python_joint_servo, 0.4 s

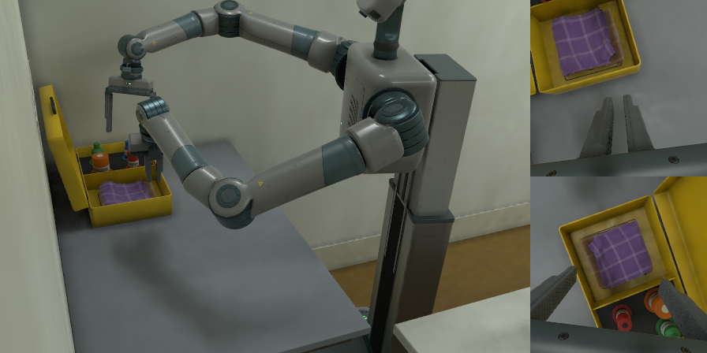R joints 103 37 -113 71 -67 69 -48, 755 -279 242, 9 21 -97, 97 -24 4, 122. L joints 65 10 -55 83 -113 94 158, 673 -63 196, 6 -36 -93, -99 -13 -1, 16. Torso joints 763. Base. Camera 562 1431 1045, -12 -86 -49, -99 12 4
right.servo_j([1.801, 0.646, -1.964, 1.238, -1.169, 1.212, -0.839])
right.gripper.move(0.122)
left.servo_j([1.140, 0.171, -0.959, 1.448, -1.969, 1.638, 2.760])
left.gripper.move(0.016)
torso.move(0.763)
base.move(0.000, 0.000, 0.000)

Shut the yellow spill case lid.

right.servo_j([1.856, 0.697, -1.960, 1.235, -1.114, 1.136, -0.632])
left.servo_j([1.057, 0.317, -0.873, 1.637, -1.896, 1.610, 2.756])
